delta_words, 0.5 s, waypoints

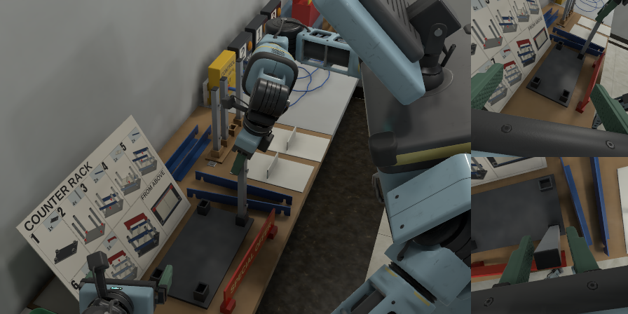R 6 778 956, -29 95 12, 38 0 93, 42. L -183 722 588, 7 40 91, 100 1 -8, 110. Base. Camera 986, 0 62 78, 100 1 0

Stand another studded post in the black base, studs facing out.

R right 12 up 44 B500500500
